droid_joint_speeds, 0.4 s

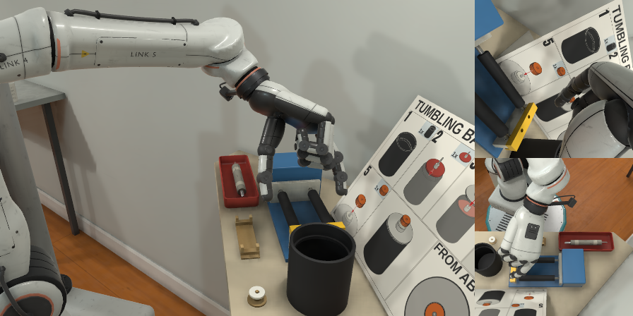R joints -53 -9 107 -68 76 10, 470 265 135, 22 -47 -86, 91 41 1, 78, tips 22 -1 177, 21 133 178, 9 63 97, -14 60 85, -31 57 77. Torso joints 241. Camera 535 -345 487, -27 86 -43, 96 29 -1

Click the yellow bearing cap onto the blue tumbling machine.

[-0.32, -0.01, -0.04, -0.47, 0.55, -0.14, 0.42, 0.000, 0.000, 0.000, 0.000, 0.000, 0.000, 0.000, -0.003, 0.013, 0.000, -0.001, 0.013, 0.001, -0.002, 0.011, 0.000]
